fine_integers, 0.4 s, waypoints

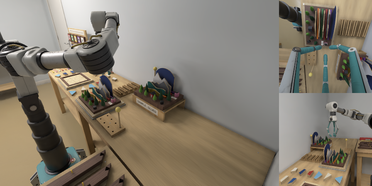R 417 -229 245, 2 3 -100, 90 -43 1, 32, tips 0 -23 199, 19 11 198, -19 11 198. Base. Camera 31 -996 554, 56 67 -48, 76 -65 -2
41714,-22903,24455,-26514,-16640,-493,3212,0,-2269,19857,1933,1087,19823,-1943,1136,19817,0,0,0

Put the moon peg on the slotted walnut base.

37145,-35047,23925,-29901,-9355,-148,3844,0,-2580,19912,2241,1237,19899,-2198,1282,19919,-7,3,-1
